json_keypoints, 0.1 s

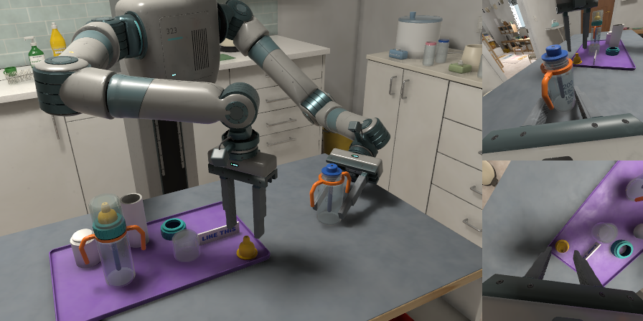R 694 -290 74, 0 1 -100, -97 -26 0, 56. L 735 -61 32, 16 -90 -41, -98 -18 0, 57. Base. Camera 1229 -753 563, -68 59 -43, 67 74 -4
{"right": {"points": [694.2, -291.0, 194.1, 730.8, -280.4, 74.2, 657.7, -300.2, 74.1]}, "left": {"points": [715.6, 46.5, 81.0, 697.2, -68.2, 32.2, 772.8, -54.7, 32.4]}, "base": [0.0, 0.0, 0.000]}

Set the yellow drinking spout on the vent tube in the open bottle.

{"right": {"points": [694.8, -290.6, 185.9, 727.7, -277.3, 65.9, 661.5, -302.3, 65.8]}, "left": {"points": [715.6, 46.4, 80.8, 699.2, -67.9, 32.0, 770.9, -55.1, 32.2]}}
